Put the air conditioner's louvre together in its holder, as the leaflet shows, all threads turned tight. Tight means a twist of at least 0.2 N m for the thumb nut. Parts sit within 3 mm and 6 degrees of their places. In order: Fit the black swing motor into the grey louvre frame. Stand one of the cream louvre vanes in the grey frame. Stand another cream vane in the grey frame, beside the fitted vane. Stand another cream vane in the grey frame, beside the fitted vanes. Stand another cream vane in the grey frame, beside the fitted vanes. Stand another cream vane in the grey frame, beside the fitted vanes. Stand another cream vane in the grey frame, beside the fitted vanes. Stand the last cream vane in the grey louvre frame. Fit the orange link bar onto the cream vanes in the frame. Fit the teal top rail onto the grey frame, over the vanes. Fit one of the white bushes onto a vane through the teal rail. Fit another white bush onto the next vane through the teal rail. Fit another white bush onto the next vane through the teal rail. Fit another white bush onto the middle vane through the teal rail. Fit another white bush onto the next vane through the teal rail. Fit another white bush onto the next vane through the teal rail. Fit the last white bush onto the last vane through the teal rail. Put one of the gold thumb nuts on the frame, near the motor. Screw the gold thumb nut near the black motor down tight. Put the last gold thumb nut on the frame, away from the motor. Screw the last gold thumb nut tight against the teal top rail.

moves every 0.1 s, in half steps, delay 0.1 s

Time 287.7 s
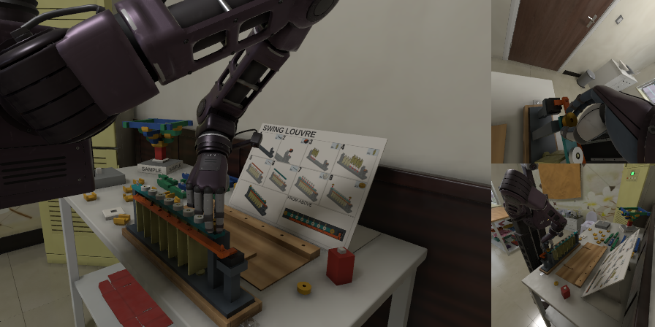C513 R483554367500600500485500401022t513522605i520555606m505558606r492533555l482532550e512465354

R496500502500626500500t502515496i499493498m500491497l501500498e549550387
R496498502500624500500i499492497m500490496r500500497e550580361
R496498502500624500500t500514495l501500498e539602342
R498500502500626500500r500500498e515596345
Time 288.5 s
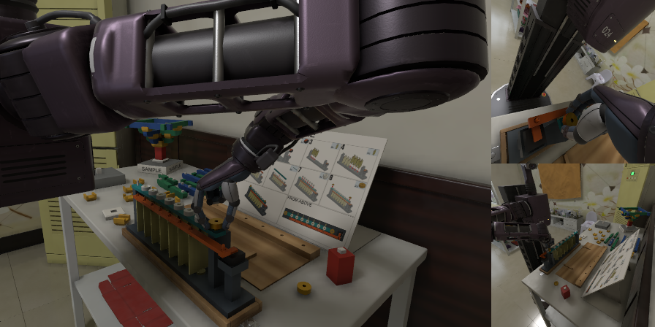C513 R483554367500600500403500525019t513523604i520553605m506556605r492533550l482533545e521491305

hold
R498498502500500500500
R498498502
Rm499492497r500501499l500501499
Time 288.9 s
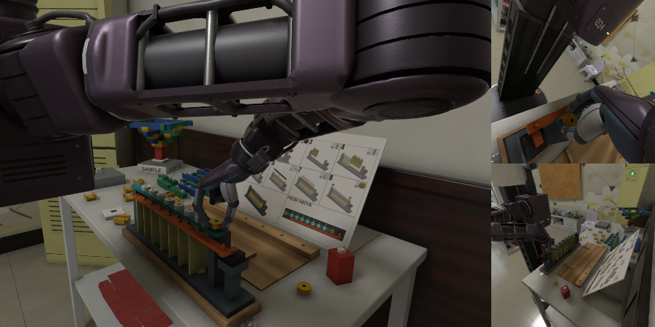C513 R483554367500600501405500532019t513523604i521553605m506556605r492533549l482534544e520492301

hold
Rt500508498i499497499m500496498
R498498502498496500500t499500500i500500501m501500500r500499501l500499501
R498498502498470500500t500498500i500502500m500502500
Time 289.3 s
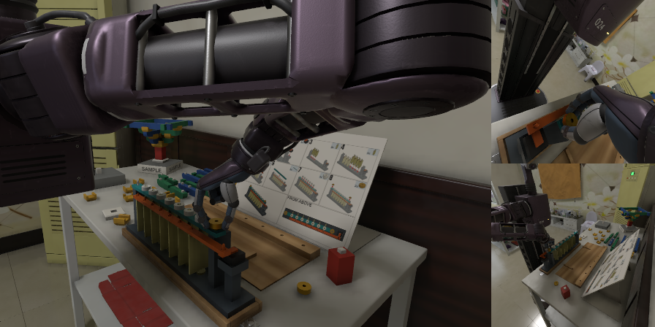C513 R483554367500600500405500532019t513523604i520554605m506556605r492534548l482534543e520492301

R498500502500424500500t500496500i500504500m500504500
R498500502500386500500e526486604
R498500504500372500500e519472625
R498498502500368500500e504444636
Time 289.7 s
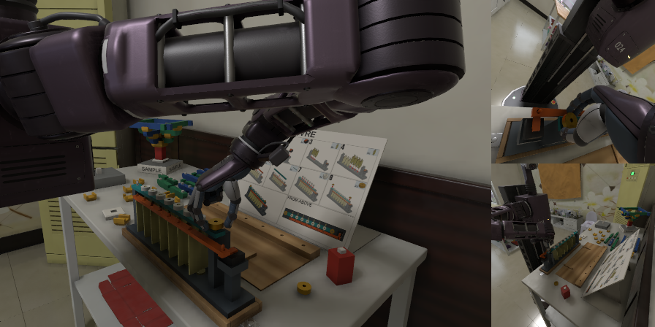C513 R483554367500600500402500478027t513519604i521558605m506560605r492533549l482533544e523491312

R498498502500368500500i500502500r500500503l500500502e484416643
R498498500500370498500l500500503e464406640
R498500500500372498500m499500500e446410631
R498500498500370500500i499501500r500501503e435418616
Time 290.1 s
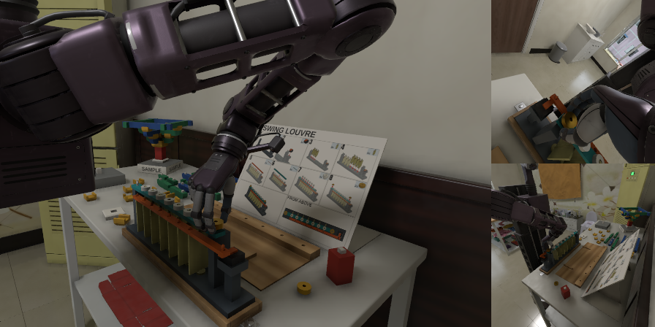C513 R483554367500600501455501411029t513519604i521559605m506561605r492533551l482533546e521477340

R498498500500370500500r500501504l501500503e432434598
R498498500500396500500t500499500e438448572
R498498500498444500500
hold
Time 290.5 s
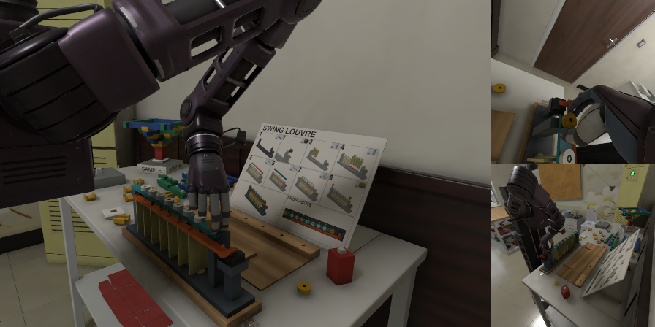C513 R483554367500600500531500405029t513518604i520560605m505561605r492534555l482533549e508463359

hold
hold
R496500502500504500500t500504500i500496500m500495500
R496500502500506500500
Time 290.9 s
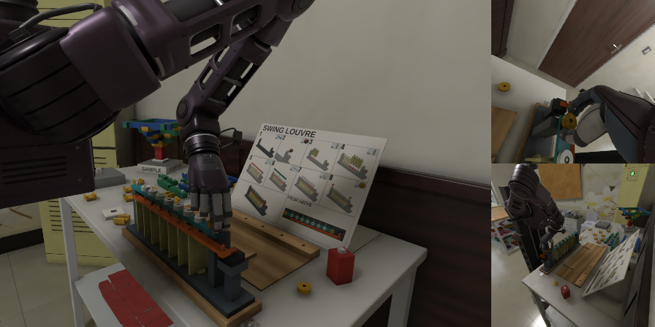C513 R483554367500600500534500406030t513518604i520560605m505560605r492534556l482533550e506462361

R498500500502512500500i500496500m500495500
R498500500500522500500t500503500i500496500m500495500
R498500500500560498500t500498500i500496500m500495500e518506473
R498500502500598498500i500496500m501500500
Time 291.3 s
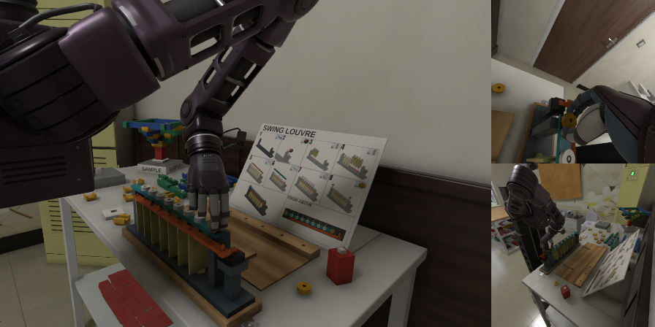C513 R483554367500600500522500403022t512521604i520555605m505555606r492534556l482533550e508462360

R500500502500620500500t501506499i500499500m500498499r500500499
R500500502500626502500t501513497i499496498m500494497r500500498l500500498e552538403
R496500502500626500500t502517496i499494498m499491496r500500497e559564375
R496498502500624500500t501512497e552584359
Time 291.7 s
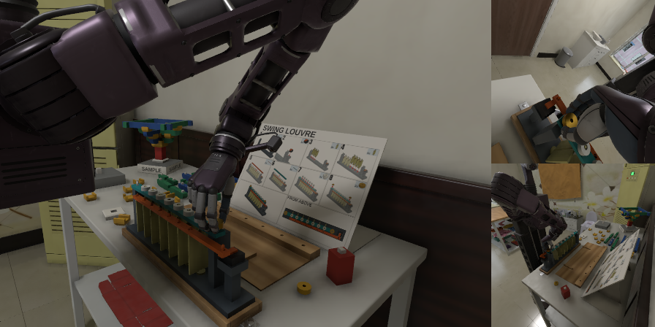C513 R483554367500600500445500416020t512523604i520554605m506556606r492534554l482533549e515467347

R496498502500626500500t500509498i499496499m500493497r500500498l500500498e537596346
R498498502500624500500r500500498e515592343
R498498500500626500500r500500498l500500498e493580347
R498498500500618500500r500500498l500501498e476560368
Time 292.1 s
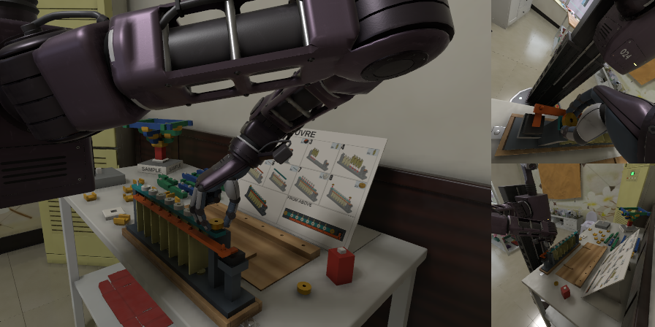C513 R483554367500600500401500486019t513523604i520554605m506555605r492534552l482533546e523484318

R498498502500580500500
Rr499500498l500501498
hold
hold
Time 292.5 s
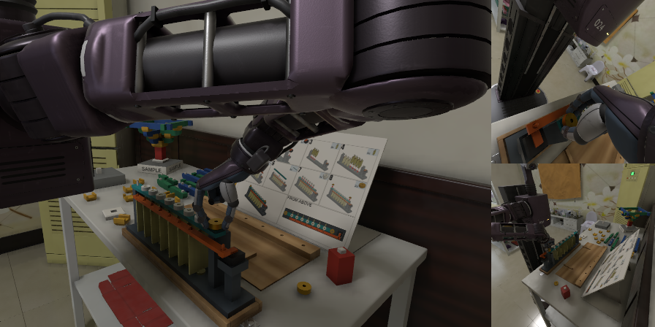C513 R483554367500600501405500531020t512523604i520554605m506556605r492534549l482534544e520492301

Rr500501499l500501499
hold
Rt500504499i500498499m499496499
R498500502500498500500t500499500i500499500m500499500r500499501l500499501
R498500502500470500500t500498500i500502500m500502500
R498500500500424500500t500496500i500504500m501504500
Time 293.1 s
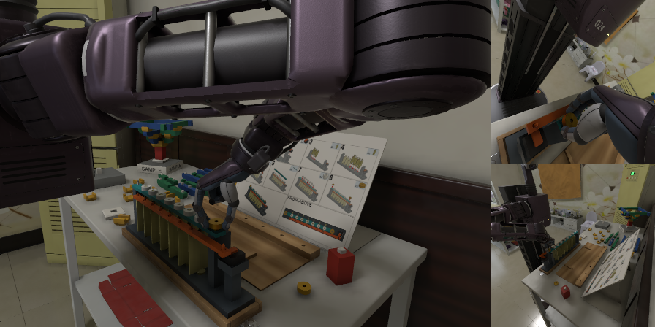C513 R483554367500600501404500529021t512521604i520555605m506556606r492534549l482535544e520492301

R500500502498388500500
R498500504498372500500i500503500e521472627
R498500504500370500500i500503500m499502499r500500503l500500501e504438638
R496498502500370500500e484412643
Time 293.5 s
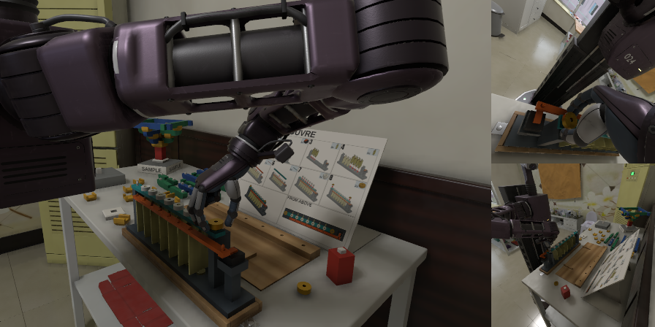C513 R483555367500600500410500457028t512518604i520559605m506560606r492533549l481534544e524490319

R498498500500370498500l501498503e462404642
R498498500500370498500r500500502l501498503e444406633
R498498498500370500500e437422615
R498498498500370500500r500500502e430432600
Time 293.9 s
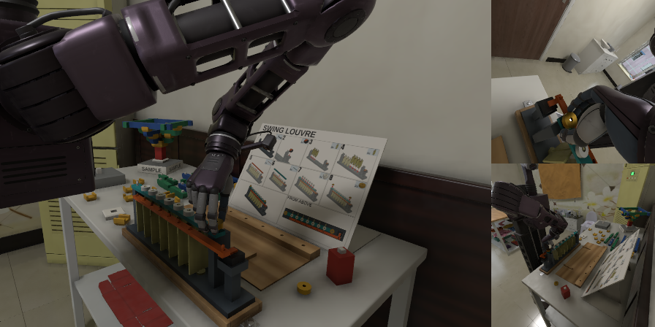C513 R483554367500600500476501403030t512518604i520560605m505561605r492533553l482532547e518472346

R498500500500396500500l500500501e444454571
R498498500498444500500l500500501
Rr500500501l500500501
Rl500500501
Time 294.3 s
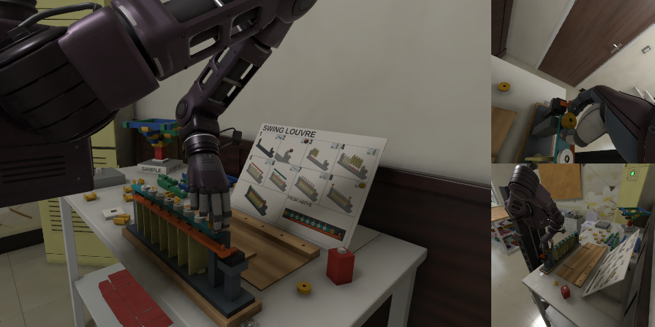C513 R483554367500600500534500406030t512518604i520560605m505561605r492533554l482532549e507463361

R498500502r500501501
hold
Rl500501501
Rt500504500i500496500m500496500
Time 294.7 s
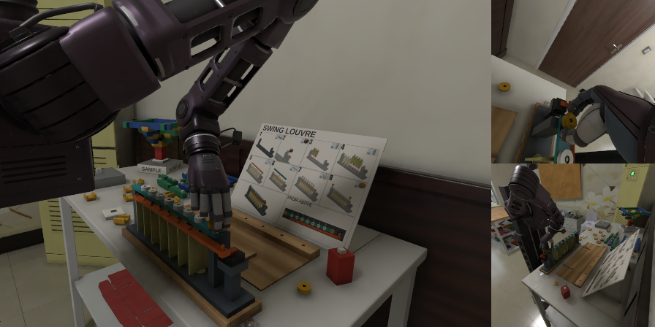C513 R483554367500600500534500406030t512518604i520560605m505561605r492534555l482532549e507463361

R498500500500504500500
R498500500500508500500i500496500m500496500
R498500500500514500500t500503500i500496500m500496500
R498500500500540500500t500499500i500496500m500496500
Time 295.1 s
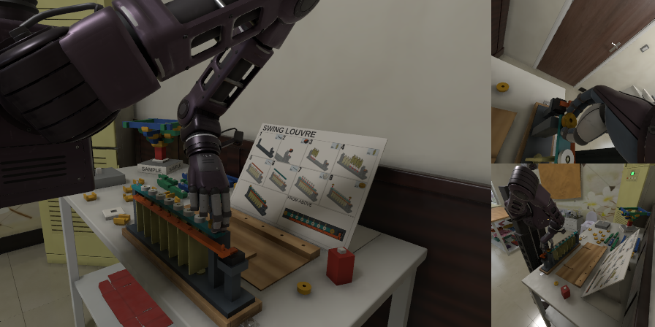C513 R483554367500600500530500405023t512521604i520556605m505557605r492534555l482533550e508463361

R498500500500580500500i500498500m500496500e522508461
R498500500500612500500t501503500m500499500
R498500502500624500500t502511498i499497499m500498499r500500498l501500498
R498500502500626500500t502517496i499494498m500495498e554550391
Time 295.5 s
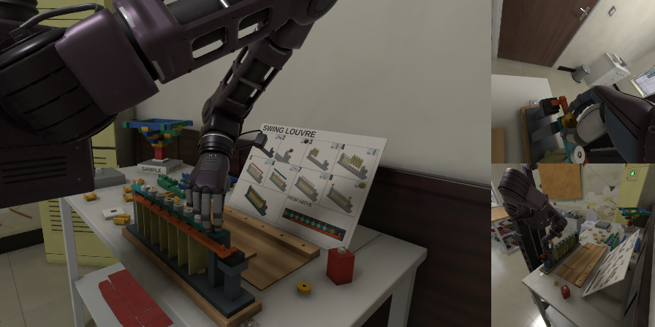C513 R483554367500600500474500403022t512520604i520555605m505555605r492534555l482533550e512465354

R498500502500624500500t502516496i499493498m499493497r500500497e556574367
R498498500500624500500t501509498i499495499m499495498l501500498e545592350
R496498502500626500500r500500498e525594345
R496500502500626500500r500500498l500500498e505594344
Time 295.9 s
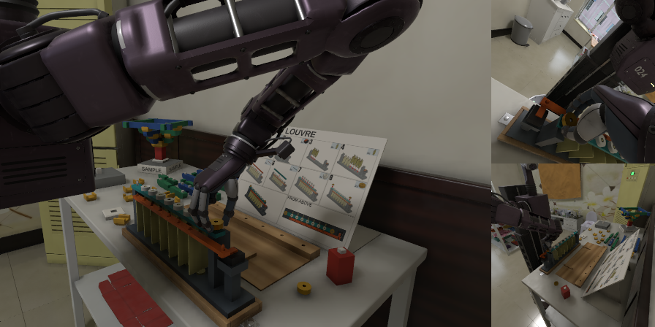C513 R483554367500600500410500456019t512523604i520555605m505556605r492534552l483533547e522477330

R498500500500626500500r500500498l500500498
R498498500498602500500
R498498502500556500500t501510497r500500498l500500498
Rt501511497i499494498m500493497r500500498
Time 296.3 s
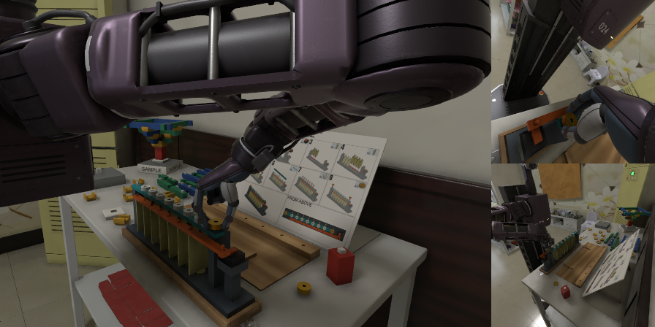C513 R483554367500600500404500529020t512523604i520554605m505556605r492534550l482533545e520491303

Rt501509498i499495499m500494498l500501498
Rr500501498
Rt501507499i500497499m500496499r500501499
R500500502498498500500t500503499i500499499m500499499r500500501l500499500
R500500502498488500500t500499500i500501500m500501500l500499501
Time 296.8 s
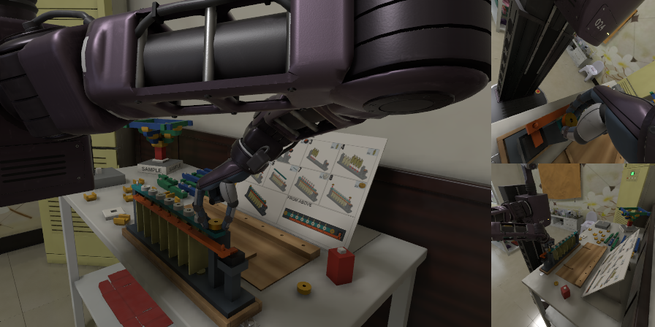C513 R483554367500600501405500531020t512523604i520554605m505556605r492535548l482534543e520491301

R498500502500448500500t500497500i500503500m500503500
R498500502500404500500t500496500i500504500m500504500
R498500502500378500500e523484614
R498500504500372500500m500501500e513468627
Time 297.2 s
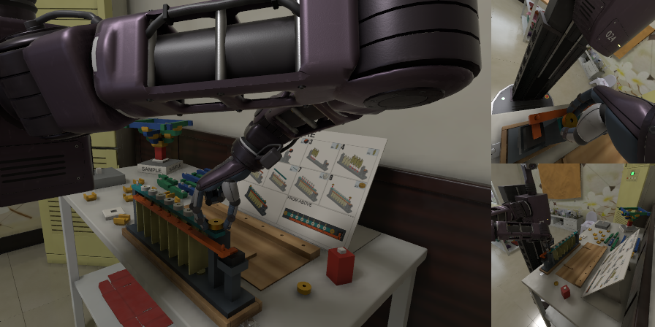C513 R483554366500600500400500499025t512520604i520557605m505559605r492534549l482533544e522490310

R498498502500368500500i500502500r500500502l500500502e494434640
R498498502500368500500m501500500l500500503e473410645
R498498500500370498500m500501500l500500502e454404638
R498498500500372498500r500500502l500500501e441414623
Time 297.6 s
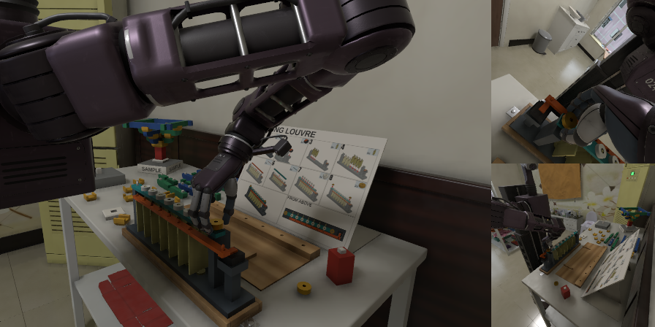C513 R483555367500600500437500422029t512518604i520560605m505560605r492534551l482533546e522479336

R498498500500372500500l500500501e432424608
R498498500500380500500t501500500e439448583
R498498500500420500500r500500502l500500501
R498500500500464500500r500500503l501500503
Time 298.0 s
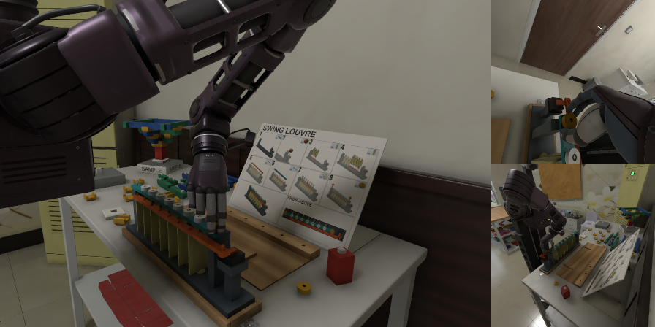C513 R483554367500600500519500402030t512518604i520561605m505561605r492534553l482533547e510464358

hold
hold
hold
R496498502500504500500t500504500i500495500m500495500
